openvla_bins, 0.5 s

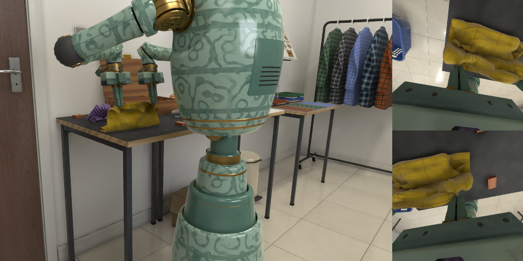R -184 -132 1331, 12 99 8, 66 -14 74, 2. L -304 -108 1207, 12 99 8, 66 -14 73, 2. Base. Camera 1094, 4 -97 -22

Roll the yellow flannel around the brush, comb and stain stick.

128 128 128 128 128 128 7 128 128 128 128 128 128 7 128 128 128
